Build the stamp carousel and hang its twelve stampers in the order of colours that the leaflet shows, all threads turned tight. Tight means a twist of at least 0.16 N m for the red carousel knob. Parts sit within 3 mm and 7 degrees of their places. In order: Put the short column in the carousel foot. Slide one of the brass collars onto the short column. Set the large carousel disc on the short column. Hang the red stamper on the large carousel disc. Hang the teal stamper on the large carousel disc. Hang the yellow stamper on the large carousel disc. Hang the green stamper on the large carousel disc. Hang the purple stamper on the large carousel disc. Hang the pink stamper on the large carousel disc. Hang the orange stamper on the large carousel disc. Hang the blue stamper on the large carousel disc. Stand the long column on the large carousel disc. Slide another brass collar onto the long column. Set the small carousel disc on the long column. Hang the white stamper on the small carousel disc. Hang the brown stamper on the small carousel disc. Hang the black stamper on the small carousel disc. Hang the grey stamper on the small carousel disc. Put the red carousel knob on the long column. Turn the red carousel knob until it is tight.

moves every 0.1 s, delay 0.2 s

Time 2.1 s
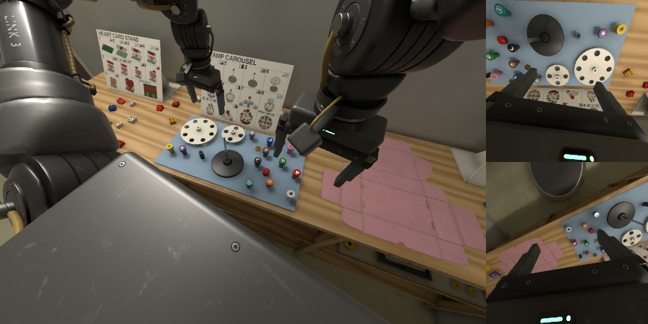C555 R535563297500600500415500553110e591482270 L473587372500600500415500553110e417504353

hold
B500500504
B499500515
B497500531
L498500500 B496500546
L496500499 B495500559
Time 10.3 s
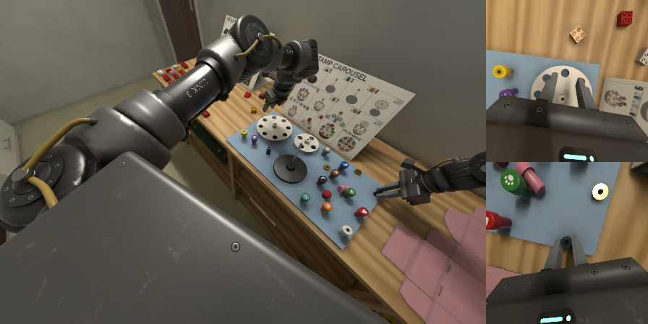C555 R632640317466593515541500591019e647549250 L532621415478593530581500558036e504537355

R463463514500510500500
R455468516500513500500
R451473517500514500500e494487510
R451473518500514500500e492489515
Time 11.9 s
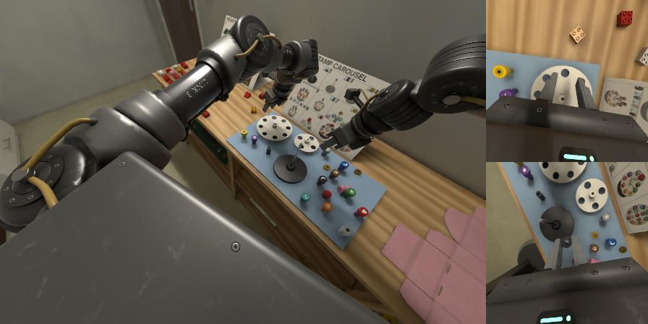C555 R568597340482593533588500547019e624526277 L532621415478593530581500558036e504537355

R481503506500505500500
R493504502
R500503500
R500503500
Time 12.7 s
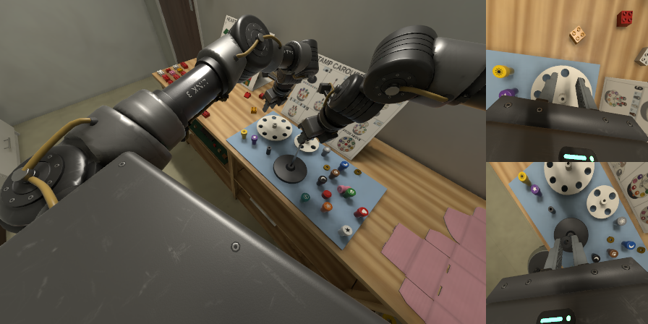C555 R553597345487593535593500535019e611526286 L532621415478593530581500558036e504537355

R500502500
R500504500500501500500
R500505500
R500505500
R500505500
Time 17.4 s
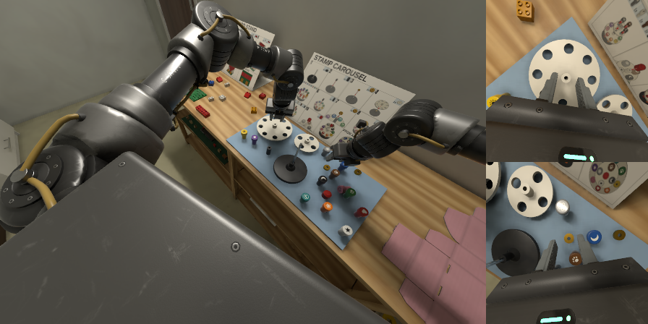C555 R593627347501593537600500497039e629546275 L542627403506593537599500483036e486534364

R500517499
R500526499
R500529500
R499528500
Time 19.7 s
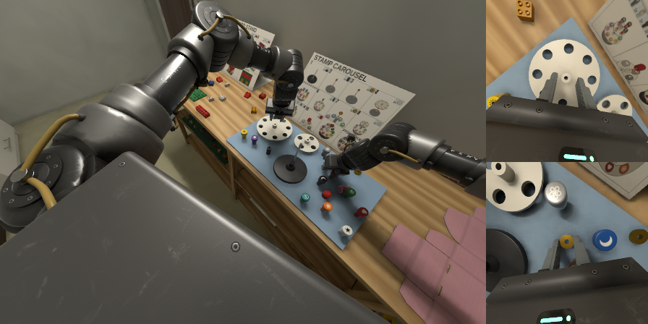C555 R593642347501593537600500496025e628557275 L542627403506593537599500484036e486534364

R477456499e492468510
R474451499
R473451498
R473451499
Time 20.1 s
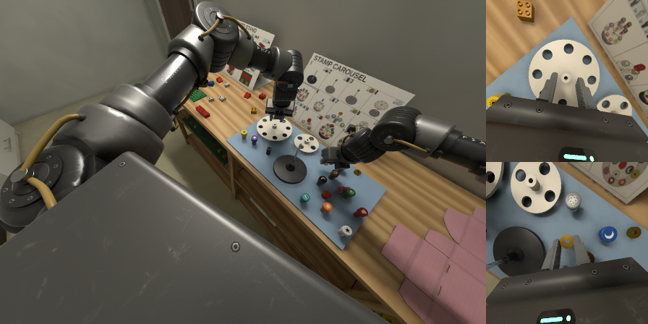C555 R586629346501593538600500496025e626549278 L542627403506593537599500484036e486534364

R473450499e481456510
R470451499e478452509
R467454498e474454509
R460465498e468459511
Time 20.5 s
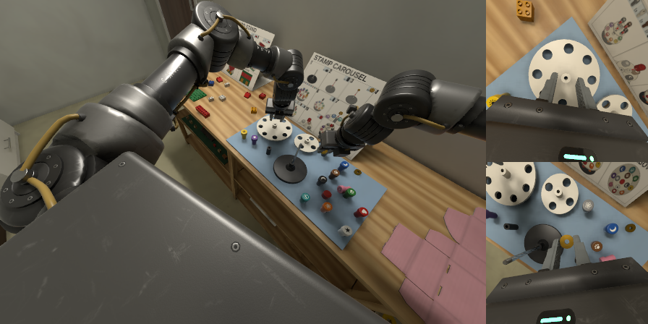C555 R575610346501593538600500496025e621536281 L542627403506593537599500484036e486534363

R455476498e464470514
R458489499e466484515
R466497499500500500500e474494512
R481502500
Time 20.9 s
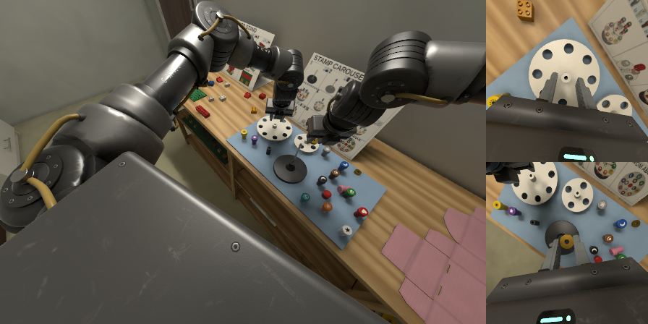C555 R560598345501593537600500496025e609520285 L542627403506593537599500484036e486534364

R492504499
R499503500
hold
R500501500
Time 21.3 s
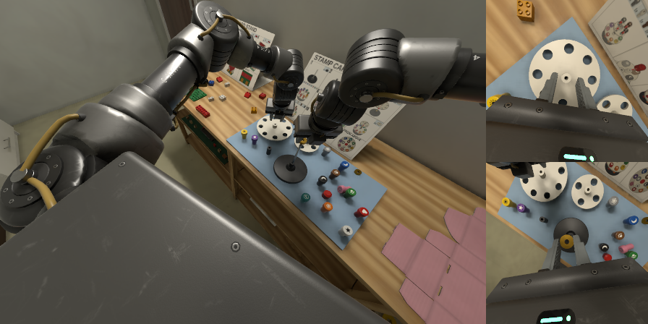C555 R553598345501593538600500496025e602518288 L542627403506593537599500484036e486534364

hold
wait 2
R501502500
R500504500
R500505500
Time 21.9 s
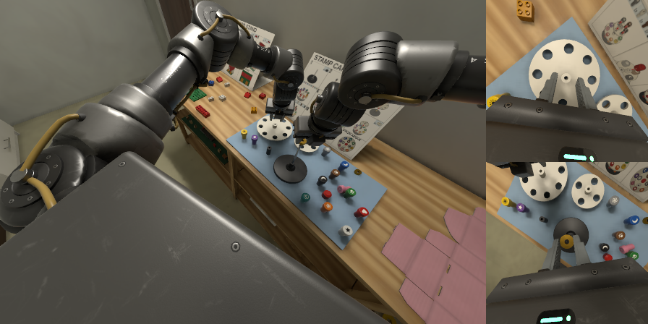C555 R553599345501593538600500496025e602519289 L542627403506593537599500484036e486534364

R500505500
R500504500
R500504500
R500503500
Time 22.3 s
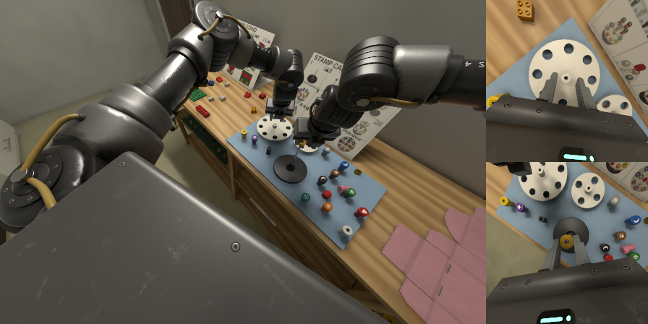C555 R553600345501593538600500496025e602520289 L542627403506593537599500484036e486534363

hold
hold
hold
R500511499 L500509500
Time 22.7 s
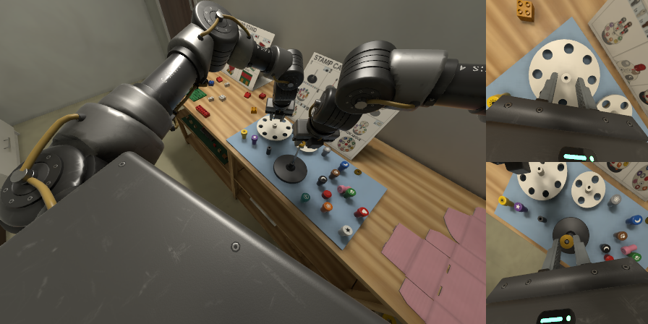C555 R553602345501593538600500496025e602521289 L542627403506593537599500484036e486534364

R500523500 L500519499
R500534500 L500526499
R500538501 L500524500500500499500
R500540499 L500517500
R500540499 L500509500500500500480
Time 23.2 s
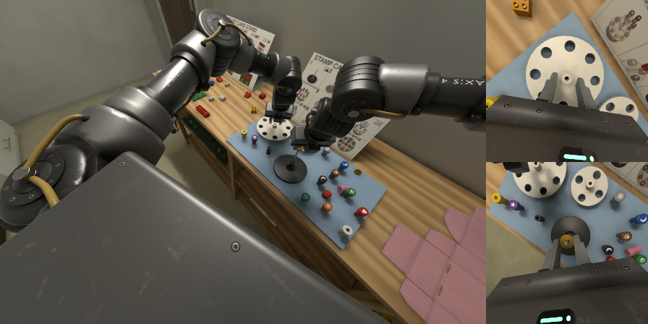C555 R553607345501593538600500496025e602526291 L542631403506593537599500484036e487538364

R500536499 L500503500500500500500
R500531500
R500521500
R500511500500500500513
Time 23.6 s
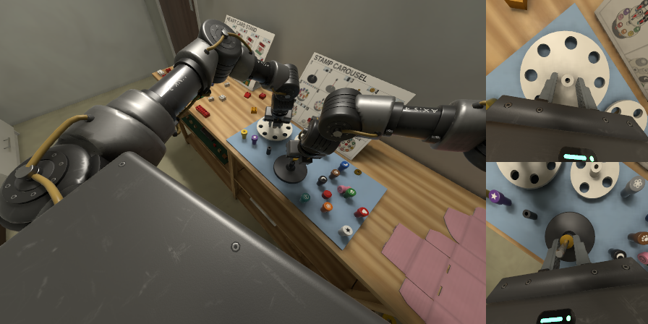C555 R553624345501593537600500496025e602537293 L542637403506593537599500484030e487542364

R500503500
L500500500500500500492
hold
hold
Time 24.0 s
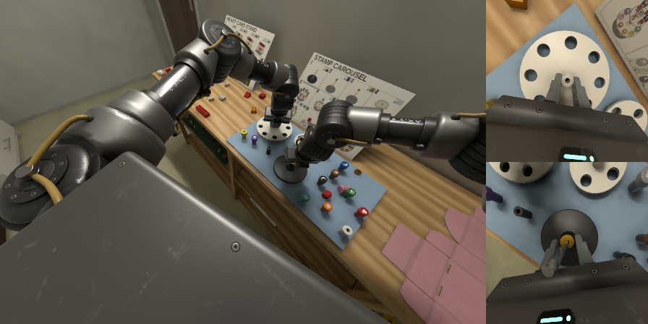C555 R553630345501593537600500496038e602541293 L542637403506593537599500484021e487542364

hold
R500489495 L500487499
R502478489 L500473498
R509469479499502500500 L502456493
R518469470496504500503e518471487 L503448484
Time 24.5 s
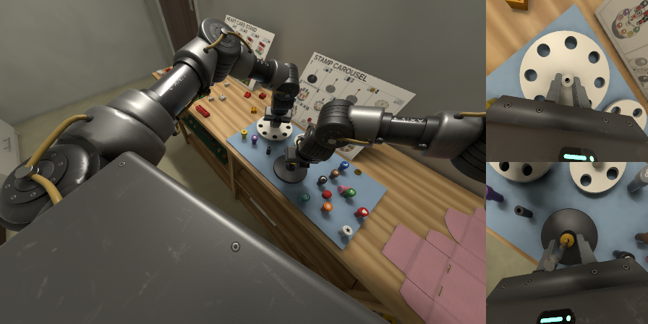C555 R553629344501593537600500496038e602541293 L542637403506593537599500484021e487541364

R531480464493507500500e526476482 L505446473
R540494462491509501500 L506450464
R546506461490510501500 L507455458e503465490
R547509462490510502500 L509457456e506464487
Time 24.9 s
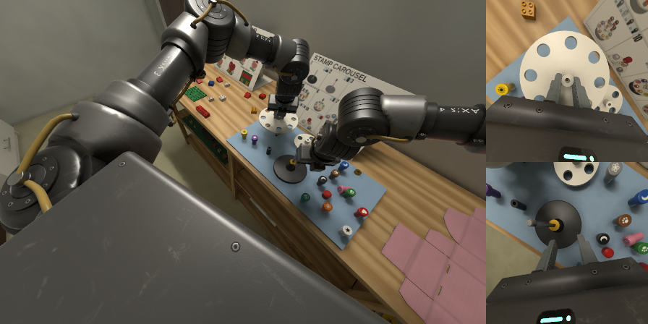C555 R560618335503594534600500492040e609531288 L543619398507593537599499483021e485529363

R547510462490510502500 L509460453e510462483
R546510462490510502500e535500470 L509464450e514460478
R546509462490510502500e533498468 L509473446e519459473
R545508462491509503503e532500466 L510484443e522468473
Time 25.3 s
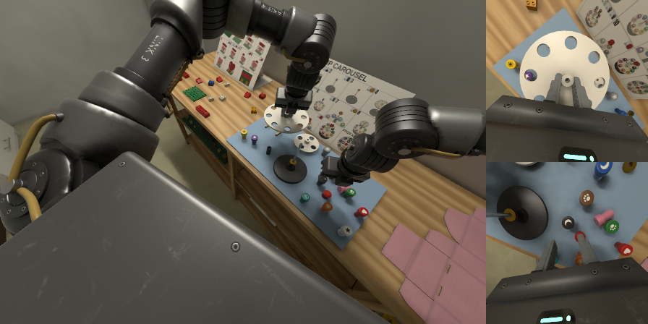C555 R579621319504598520597500477041e623531279 L547601380507593537599500483021e486515359

R545509463491509503500e532504464 L510494440e526479474
R543509464491509503500e529505464 L511499440e529482471
R537508470492508503500 L510501448e527485472
R528506476494507502500 L507501460e521490478
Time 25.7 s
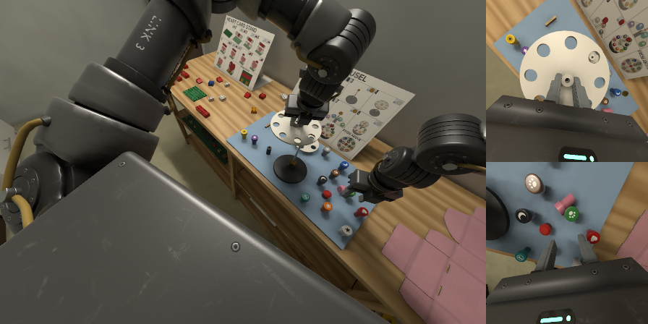C555 R597625305502600507594500466044e636532266 L551595358506593537599500484021e494503349

R516504486496504501500 L503503477
L500504492
L499504500
hold
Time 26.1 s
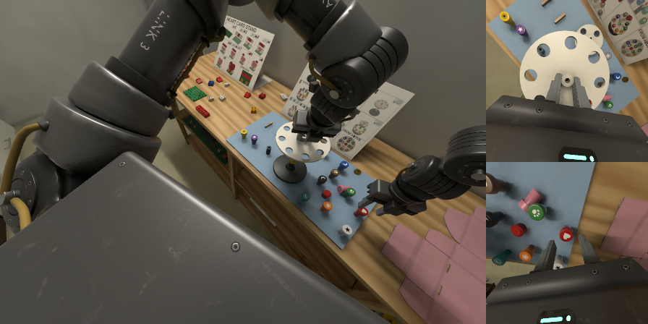C555 R606627297500600500591500458044e643533256 L553596345506593537599500484021e502499341

hold
hold
R500500500
hold
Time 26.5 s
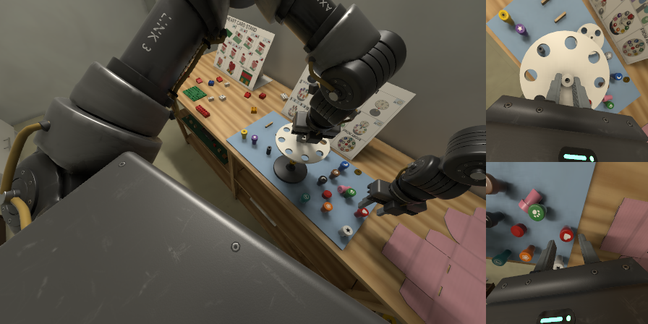C555 R606627297500600500591500458044e643533256 L553597345506593537599500484021e503499341

hold
L501502500
L501504499
L501505499
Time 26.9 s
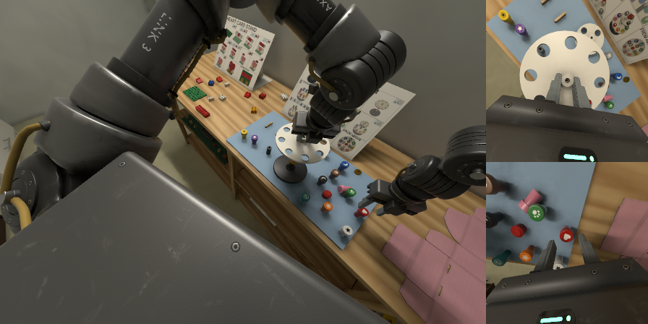C555 R606627297500600500591500458044e643533256 L553597345506593537599500484021e503499341

L500505500
L499505500
L499504500
hold
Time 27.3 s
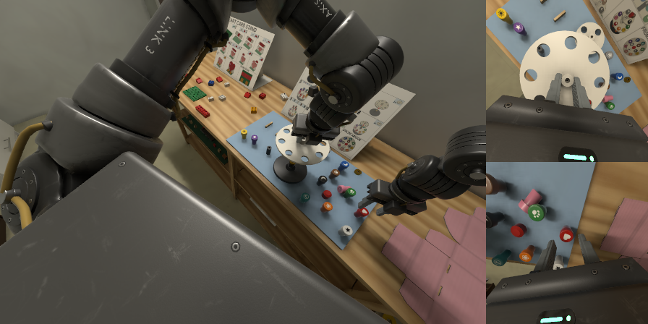C555 R606627297500600500591500458044e643533256 L553599345506593537599500484021e504501341

hold
L500500499
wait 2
R500507500 L500509500
R499514500 L500520500
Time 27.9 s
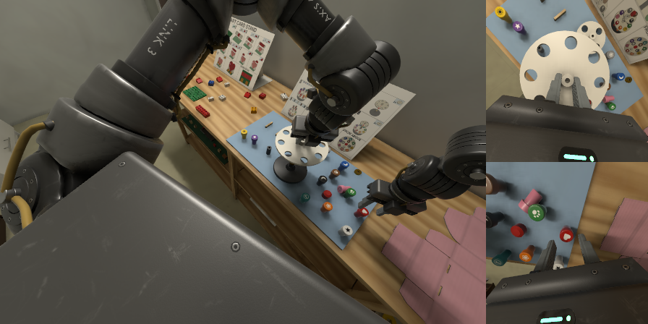C555 R606627297500600500591500458044e643533256 L553600345506593537599500484021e504502342

R499519500 L500531500
R500518501 L500535500
R500514500 L500537500
R500508500501500500482 L500537500e512526503
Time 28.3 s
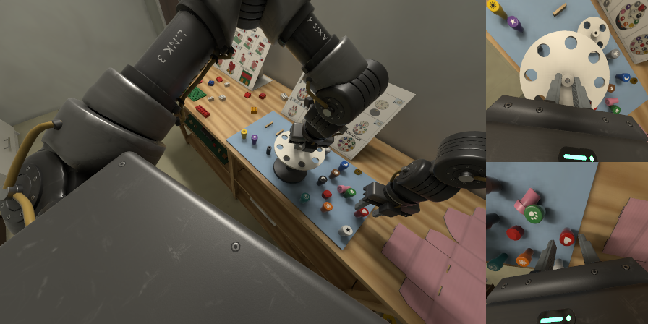C555 R606632297500600500591500458044e643536257 L553608345506593537599500484021e506506343

L500534500
L500528499
L500518499
R500500500 L500510500500500500513
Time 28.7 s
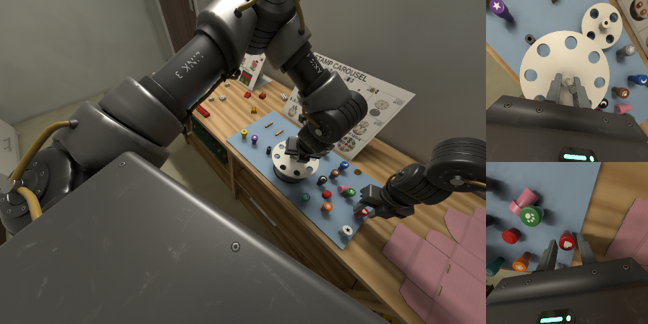C555 R606635298500600500591500458038e643539257 L554621345506593537599500484021e511517345

L500504500
R500500499500500500495
hold
R500500500
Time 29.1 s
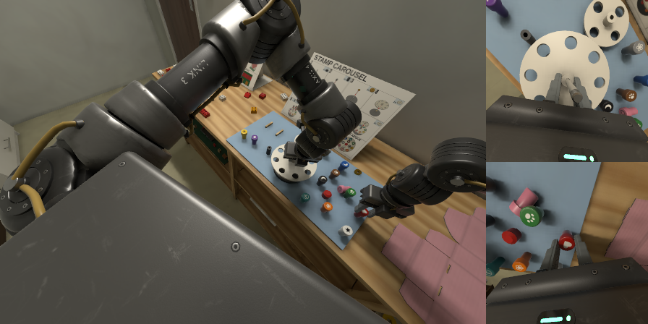C555 R606635297500600501591500458029e643539257 L554626345506593537599500484030e512521345

hold
hold
L499489496
R498499501 L497479491
R491494505 L489472484499500500500
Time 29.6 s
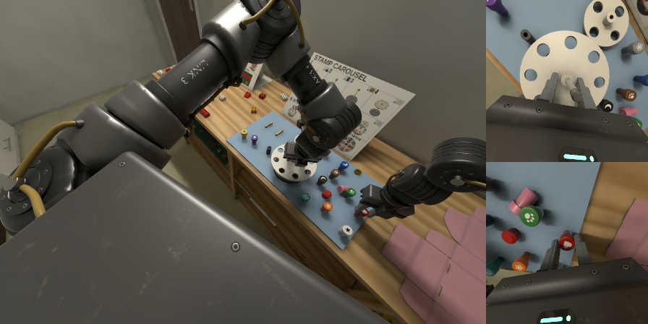C555 R606635297500600500591500458029e643539257 L554626345506593537599500484034e512521345

R481488510 L480476481497500500503
R469481518 L468492492494500501500
R459477523e473481534 L461509508492500502500e467501525
R454475527e464471538 L459516527491500502500
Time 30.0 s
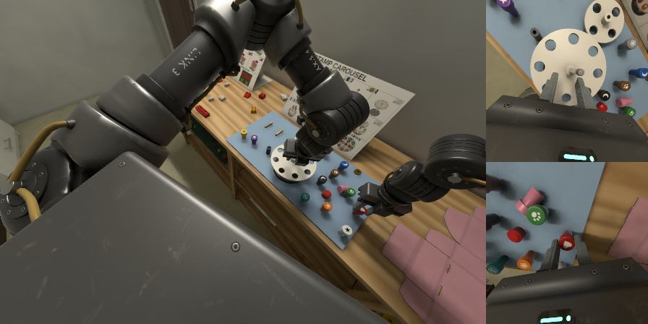C555 R603633299500600501591500458029e641538260 L550617340506593536599500483034e509514345

R452473528e460469537 L463513539491500502500
R453473526e460474533 L465508545492500501500
R453474525 L467507545492500501503
R453477526 L467506545492500501500e441518526
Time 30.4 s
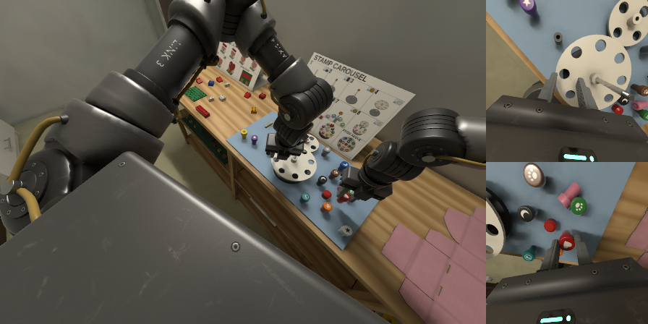C555 R589626307500600500591500458029e629529273 L537621345505596527599500483037e494515355

R452480527 L468506545492500502500e446519521
R450487528 L466507546492500502500
R449492529 L467506546492500501503
R448498529 L467506545492500501500e463514508
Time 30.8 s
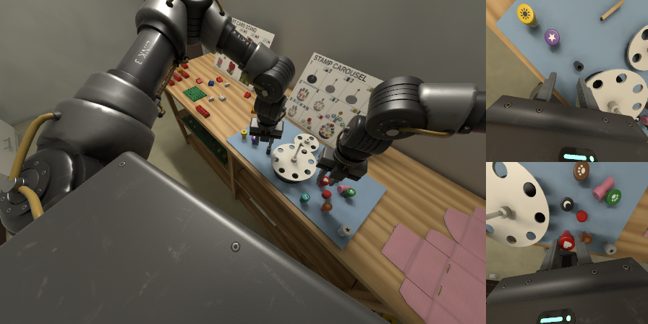C555 R569615318500600500591500458029e613523284 L523623364503599515599500483040e472521365

R450500528 L469505543493500501500e470515506
R457502524 L473505537494500501500e480513504
R467501518 L479504529495500501500e487508502
R482501510 L488503516e495504501
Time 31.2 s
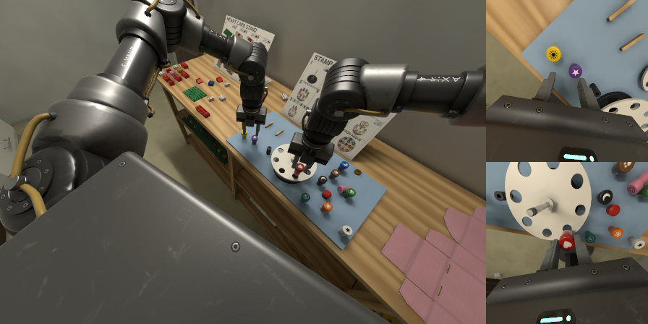C555 R552613328500600500591500458029e595523293 L512626379501600506599500483043e457526368

Le499504501
hold
hold
hold
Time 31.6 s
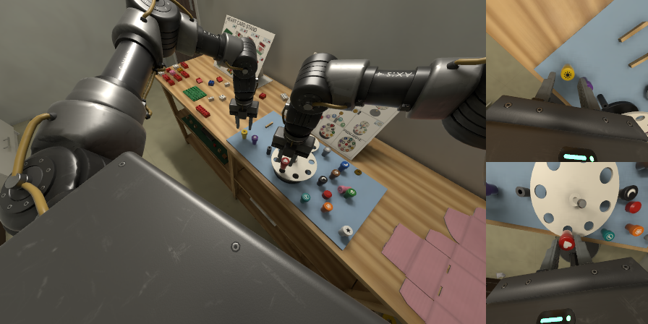C555 R540614334500600500591500458029e585524296 L505627389501600500599499483043e454529369

hold
R500500500 L500500500
R501505500
R501512500
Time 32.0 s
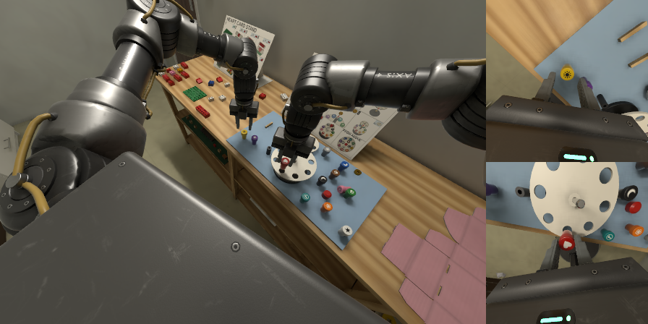C555 R540614334500600500591500458029e585525296 L505627389500600500599500483043e454529369

R500517500
R500517500
R500516500
R500519500
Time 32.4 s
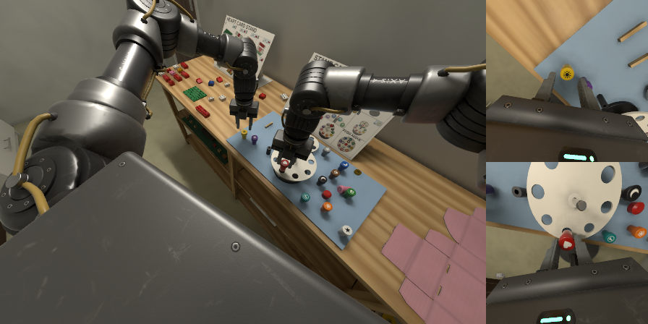C555 R541618334500600500591500458029e585527297 L505627389500600500599500483043e454529369

R500518500
R500514500
R500508500500500500510
R500503500500500500508
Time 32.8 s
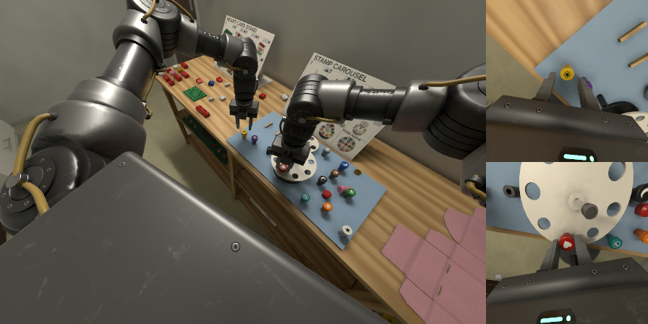C555 R541625334500600500591500458029e584532298 L505627389500600500599500483043e454529369

hold
hold
hold
hold
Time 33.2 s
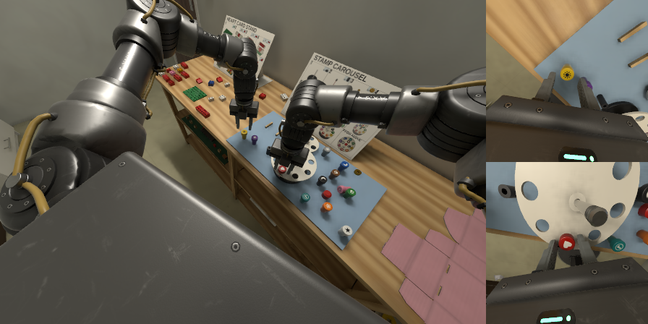C555 R541627334500600500591500458037e584534298 L505627389500600500599500483043e454529369

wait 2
R500490499
R502481497500500500503
R509476488
R518482477500500500504
R526495468
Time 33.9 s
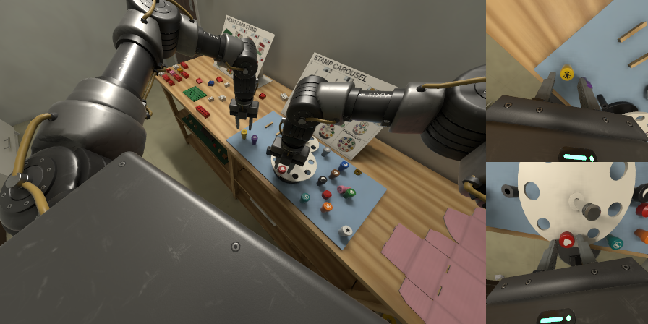C555 R541624334500600500591500458037e585531298 L505627389500600500599500483043e454529369

R530508464e538502486
R531517462e538506485
R530518463499500500503
R525515468
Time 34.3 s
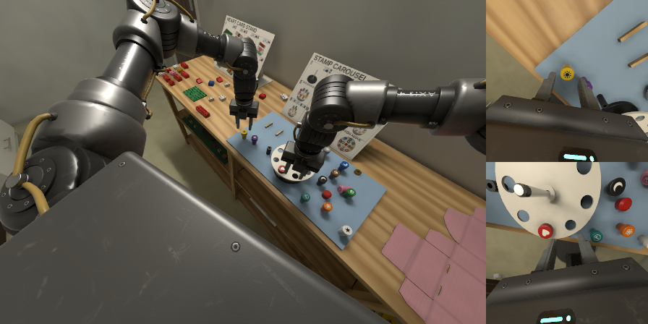C555 R549621323500600501591500458041e597528294 L505627389500600500599500483043e454529369

R518511476
R510507487
hold
hold
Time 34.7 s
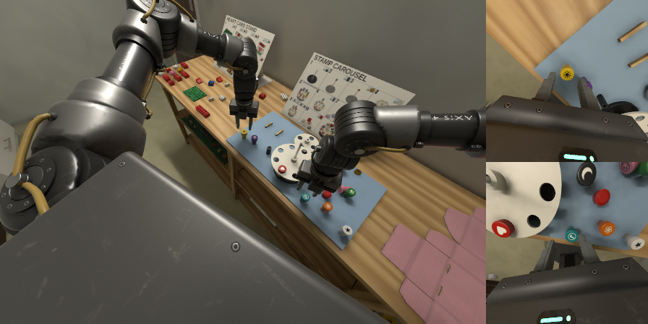C555 R559626311500600500591500458044e609531288 L505627389500600500599500483043e454529369

R500500500
hold
hold
hold
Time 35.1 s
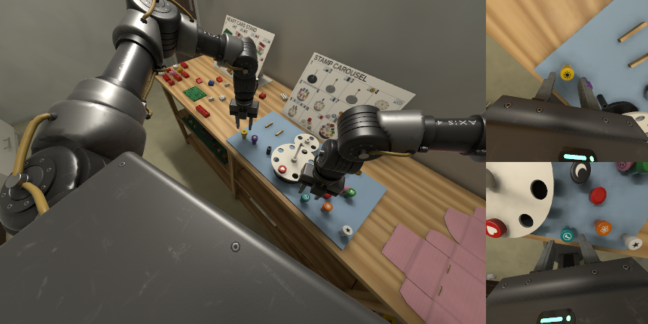C555 R560627310500600500591500458044e610532288 L505627389500600500599500483043e454529369

R500507500
R500514500
R500519499
R500518499
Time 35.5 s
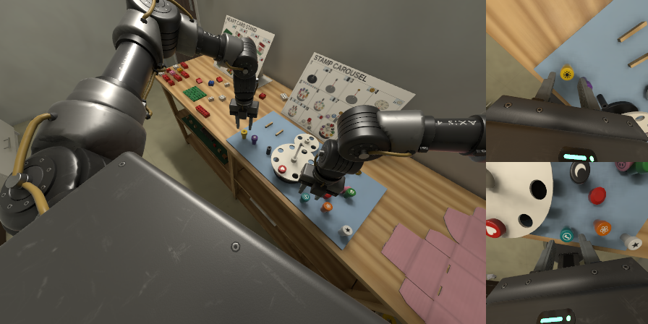C555 R560628310500600500591500458044e610532288 L505627389500600500599500483043e454529369

R500513500
R500508500
R500503500
hold
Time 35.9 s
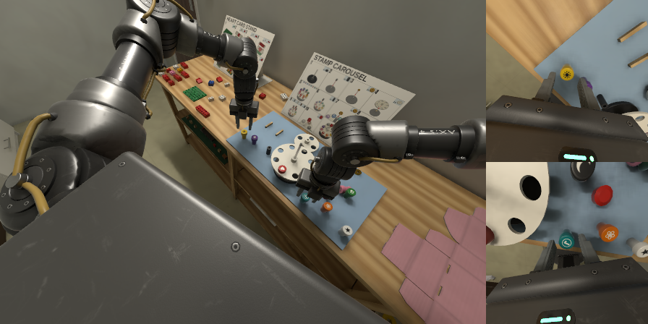C555 R560634310500600500591500458044e610538289 L505627389500600500599500483043e454529369

hold
R500500500500500500482
hold
hold
hold
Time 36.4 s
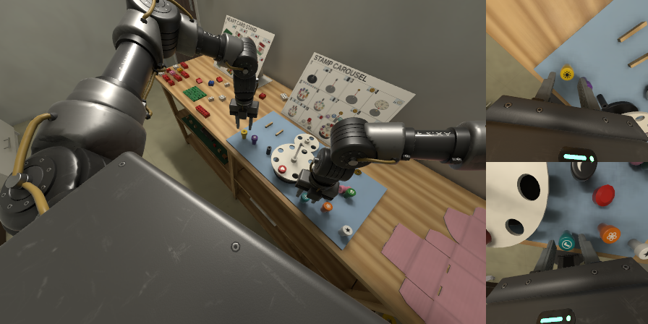C555 R560635310500600500591500458044e610538289 L505627389500600500599500483043e454529369

hold
hold
R500500500500500500495
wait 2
R500487500
R500472501
R502457509
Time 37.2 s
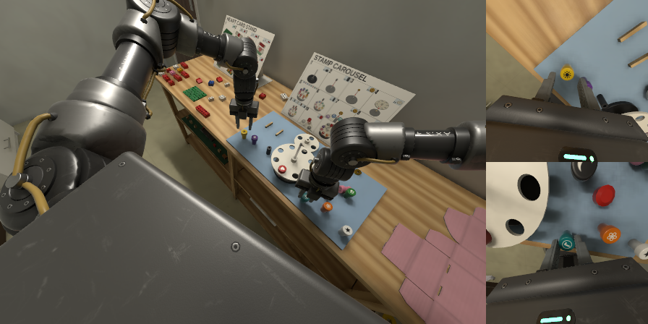C555 R560635310500600500591500458029e610538289 L505627389500600500599500483043e454529369

R505452519
R509461535e492470498
R513474549e486480503
R514488558e478492510
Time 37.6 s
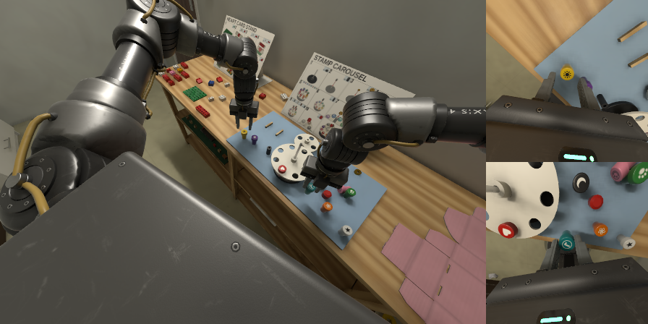C555 R561619315500600500591500458029e610528287 L505627389500600500599500483043e454529369

R514495562
R510498562
R506498560
R501498553
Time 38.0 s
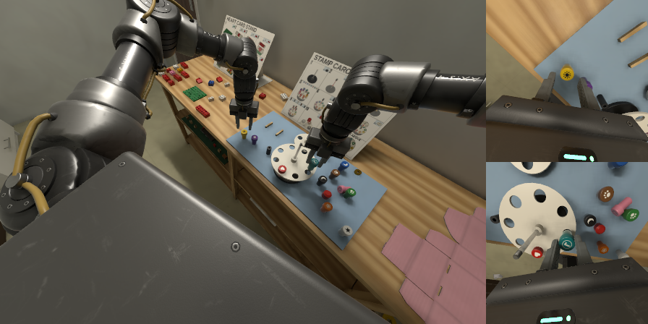C555 R566615336500600499591500458029e603524290 L505627389500600500599500483043e454529369

R498499541
R498500524
R499501510
hold
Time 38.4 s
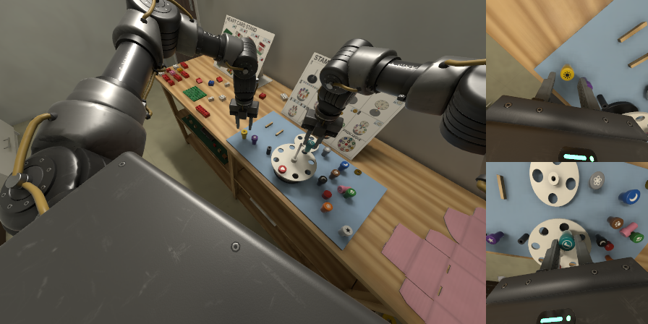C555 R567614355500600499591500458029e585527297 L505627389500600500599500483043e454529369

hold
R500501499
hold
hold
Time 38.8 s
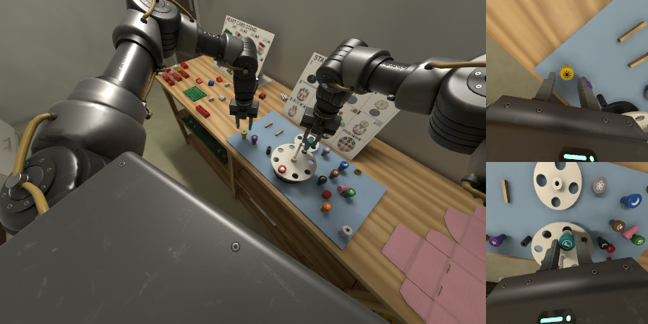C555 R566614356500600500591500458029e582528298 L505627389500600500599500483043e454529369

R501507500 L500507499
R501515500 L500514499
R500519500 L500519500
R499517500 L500519501
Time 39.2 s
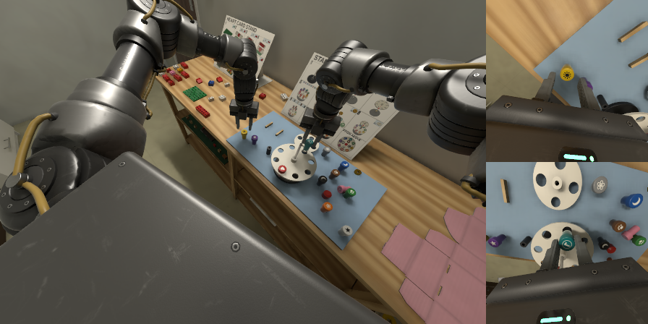C555 R566616356500600500591500458029e582529298 L505629389500600500599500483043e454529369

R499517500 L500514500
R500519499 L499508499500499500482
R500517499
R500510500501500500510
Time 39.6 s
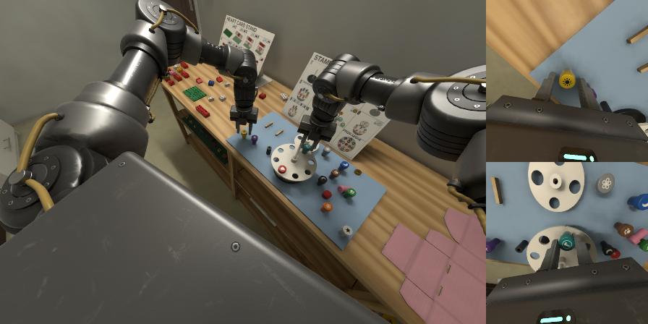C555 R566623356500600500591500458029e582533299 L505635389500600500599500483043e455534369

R500505500500500500508 L500500500
hold
L500500500500500500495
hold
